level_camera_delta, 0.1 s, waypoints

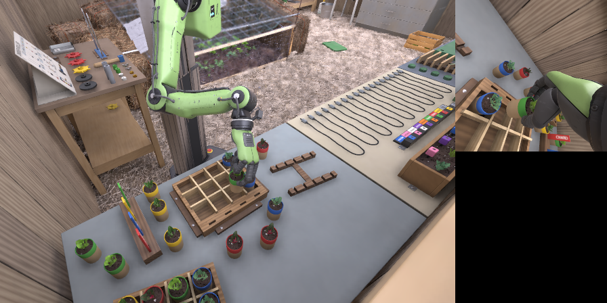R 21 532 448, -38 91 -19, 43 -1 -90, 40, tips 15 18 124, 23 74 125, 6 74 125, -10 42 57. Base. Camera 1485, -1 69 72, 100 2 0

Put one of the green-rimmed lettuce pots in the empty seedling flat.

R494506509500501500485t500507499i499496499m500495499r500500500 B500500500
